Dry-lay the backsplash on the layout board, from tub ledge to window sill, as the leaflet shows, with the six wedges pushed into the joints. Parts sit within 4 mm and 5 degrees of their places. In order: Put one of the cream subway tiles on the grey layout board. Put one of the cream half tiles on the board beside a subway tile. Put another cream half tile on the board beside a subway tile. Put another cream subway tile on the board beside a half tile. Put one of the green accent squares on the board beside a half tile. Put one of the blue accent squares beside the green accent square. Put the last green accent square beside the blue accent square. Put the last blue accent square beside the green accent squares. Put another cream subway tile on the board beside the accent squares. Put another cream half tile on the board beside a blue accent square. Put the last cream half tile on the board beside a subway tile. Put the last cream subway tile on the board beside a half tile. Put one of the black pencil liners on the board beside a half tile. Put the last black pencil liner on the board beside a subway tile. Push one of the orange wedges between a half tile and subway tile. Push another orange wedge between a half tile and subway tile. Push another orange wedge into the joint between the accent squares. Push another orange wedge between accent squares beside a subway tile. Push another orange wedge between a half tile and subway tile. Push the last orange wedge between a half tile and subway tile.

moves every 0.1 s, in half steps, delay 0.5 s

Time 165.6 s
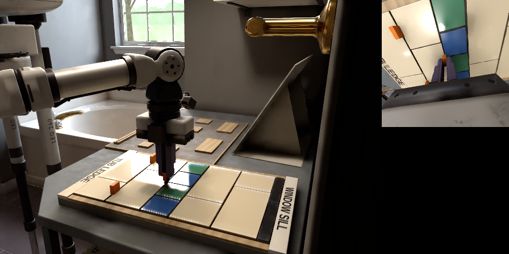C518 R488579396500600499592500460008e407531356

hold
hold
hold
hold
hold
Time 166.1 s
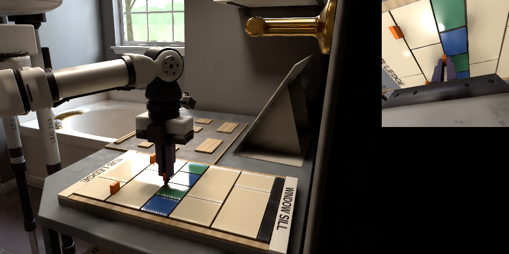C518 R488579396501600499592499460008e407531356

R499500502500500503500
hold
hold
hold
R500502500
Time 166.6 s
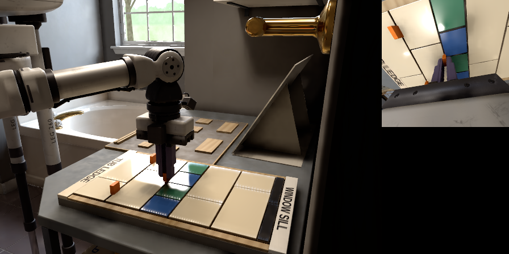C518 R488579395501600499592499460008e407531356

hold
R500504500
R500506500
R500506500
R500506500
R500506500
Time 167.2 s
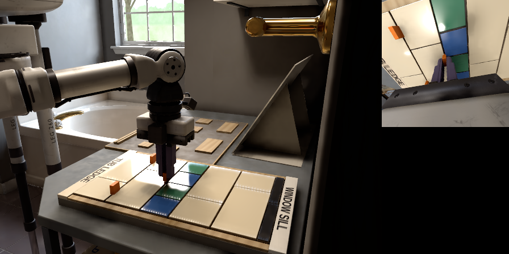C518 R488579396499600499592500460008e408531356

hold
R500504500
hold
hold
